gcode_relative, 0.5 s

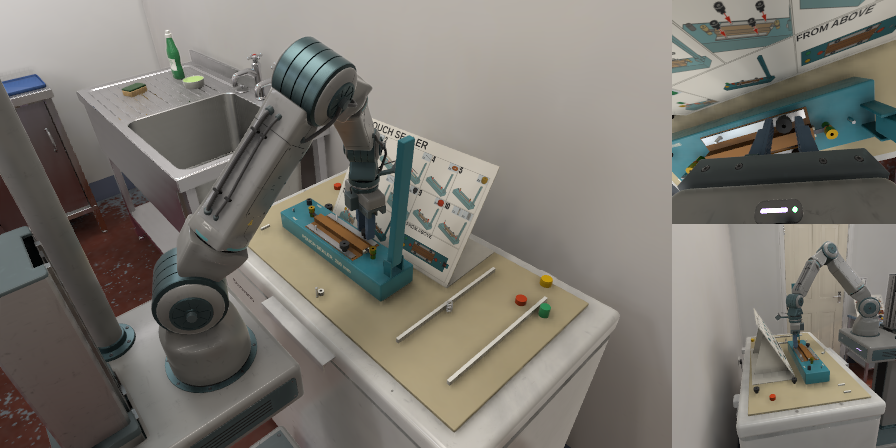R 511 89 95, 0 0 -100, -21 -98 0, 30. Base. Camera -73 -601 764, 48 66 -58, 78 -62 -6

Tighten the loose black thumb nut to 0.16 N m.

G91 G1 X0.0 Y0.0 Z0.0 A-0.1 B0.0 C-2.7 S14.1
